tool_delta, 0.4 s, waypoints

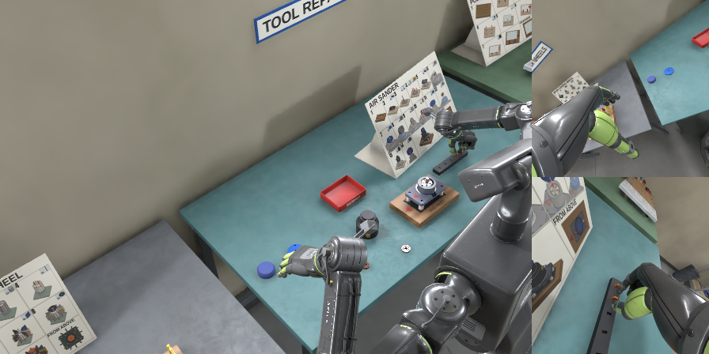R 566 1367 1488, 1 100 0, 86 0 51, 4, tips 15 33 124, 16 61 125, 6 43 74, -10 40 66, -21 39 59. L 6 1018 716, 0 100 0, 72 0 -69, 96, tips 15 12 123, 21 -106 124, 4 -106 125, -13 -107 122, -28 -104 102. Base. Camera 2266, -7 69 72, 100 10 0

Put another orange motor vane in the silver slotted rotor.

R500500505500500500496t500504500i500496500m500500500r500500500l500500500 L500500500500500500500t500500500 B500500500
